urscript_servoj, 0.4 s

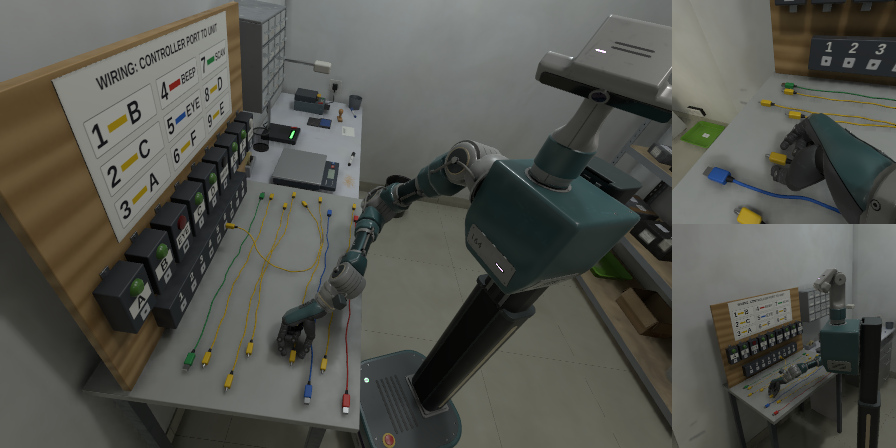R joints 15 38 -53 112 -3 -52 103, 485 -32 797, 23 56 -80, 92 -38 0, 15, tips 15 26 125, 15 69 125, 6 43 74, -10 40 66, -22 39 59. Torso joints 731. Base. Camera 610 337 1562, -32 -69 -65, -94 30 15
servoj([0.2569, 0.6628, -0.9204, 1.9496, -0.0467, -0.9091, 1.7949])
rq_move(214)
set_thumb([0.015, 0.026, 0.125])
set_index([0.015, 0.069, 0.125])
set_middle([0.006, 0.043, 0.074])
set_ring([-0.010, 0.040, 0.066])
set_little([-0.022, 0.039, 0.059])
set_torso([0.731])
set_base([0.000, 0.000, 0.0000])

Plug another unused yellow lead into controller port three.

servoj([0.2619, 0.6651, -0.9250, 1.9426, -0.0400, -0.8975, 1.7906])
set_thumb([0.014, 0.026, 0.124])
set_index([0.015, 0.068, 0.125])
set_middle([0.006, 0.043, 0.075])
set_little([-0.021, 0.039, 0.059])
set_base([0.000, 0.000, 0.0004])
